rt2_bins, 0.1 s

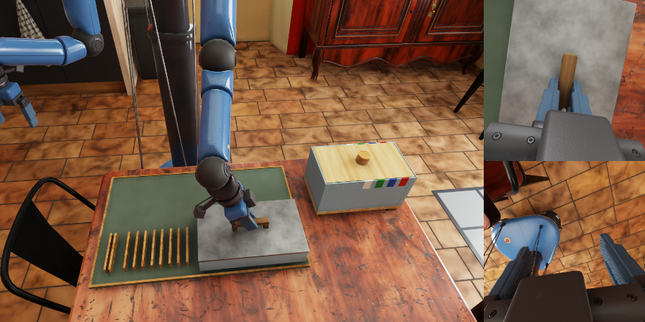R 365 -375 201, 0 0 -100, 0 -100 0, 94. L 587 352 94, -9 41 -91, 98 19 -1, 18. Base. Camera 1110 353 843, -71 -4 -70, -8 100 2

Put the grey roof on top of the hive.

0 128 128 128 128 128 128 0 128 128 144 128 128 128 255 128 128 128
